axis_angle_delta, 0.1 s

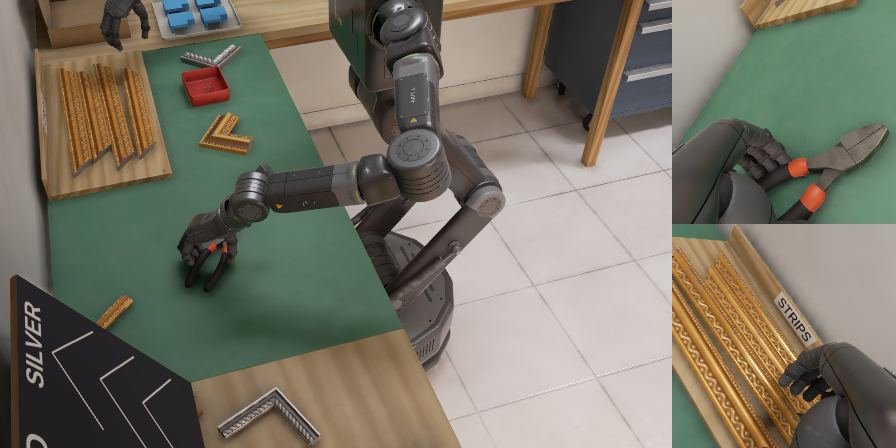R 525 -327 142, 0 0 -100, 90 43 0, 61, tips 15 9 124, 21 85 125, 4 85 125, -13 85 122, -28 87 109. L 469 346 15, 0 -1 -100, -81 59 -1, 52, tips 15 -12 124, 22 -78 125, 4 -81 125, -12 -83 121, -28 -75 109. Base. Camera 570 1444 1109, -23 -69 -69, -95 31 0

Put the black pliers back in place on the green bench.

right position: 0.0 0.0 0.0; thumb: 0.0 -0.1 0.0; index: 0.0 0.0 0.0; middle: 0.0 0.1 0.0; ring: 0.0 0.0 0.0; little: 0.0 0.0 0.0
left position: -0.1 0.0 -0.1; rotation: 0.71 0.70 0.03 0.1; gripper: 3.8; thumb: 0.0 -2.3 -0.4; index: -0.1 1.3 -0.2; middle: 0.0 0.8 -0.2; ring: 0.0 0.3 0.0; little: 0.0 0.0 0.0
base: 0.0 0.0 0.0
